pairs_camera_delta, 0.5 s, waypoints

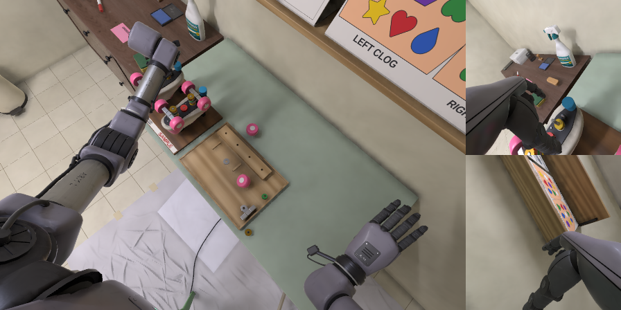R 369 165 547, 82 -18 54, 18 -82 -54, 96, tips 15 -12 123, 26 105 124, 5 106 125, -16 106 122, -40 102 103. L -260 -340 845, 1 36 93, 33 88 -34, 58, tips 15 2 124, 25 -97 126, 5 -44 74, -11 -40 66, -27 -38 59. Base. Head 33 69. Camera 869, 0 -36 -93

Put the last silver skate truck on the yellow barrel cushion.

R: thumb thumb_x=+0 thumb_y=+0 thumb_z=+0 middle middle_x=+0 middle_y=+0 middle_z=+0 ring ring_x=+0 ring_y=+0 ring_z=+0 | L: position x=+0 y=+0 z=+0 grip=-14 thumb thumb_x=+0 thumb_y=-11 thumb_z=+1 index index_x=-1 index_y=+10 index_z=+1 middle middle_x=+0 middle_y=+0 middle_z=-4 ring ring_x=+0 ring_y=+0 ring_z=-2 little little_x=+0 little_y=+0 little_z=-2 | base forward=-6 left=+2 turn_left=-0.9 | head pan=-0.2 tilt=-0.1
